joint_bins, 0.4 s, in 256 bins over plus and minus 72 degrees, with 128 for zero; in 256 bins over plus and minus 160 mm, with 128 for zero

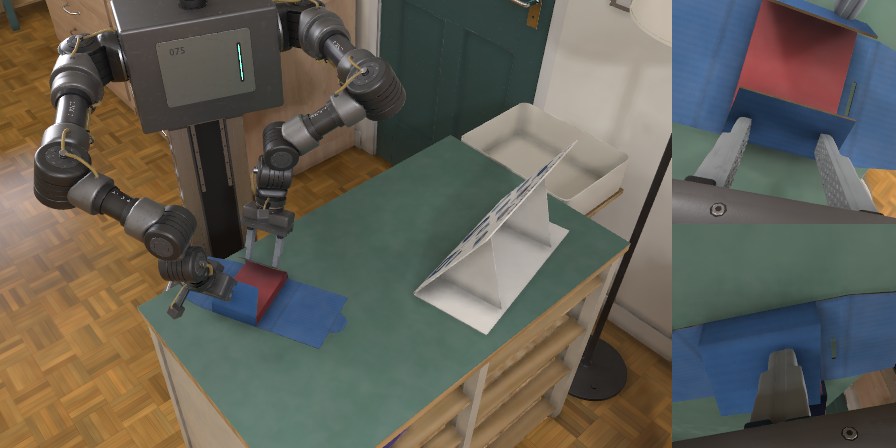R joints 87 17 -107 73 -62 28 13, 539 -97 841, -28 35 -89, -70 -71 -6, 0. L joints 96 8 -119 116 -48 -27 -30, 460 13 846, 28 -29 -92, -65 -76 4, 56. Torso joints 717. Base. Camera 1565 -201 1972, -69 25 -68, 35 94 -1

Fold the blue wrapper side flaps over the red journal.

116 143 138 138 145 125 125 0 122 128 139 101 122 161 163 131 129 128 128 128
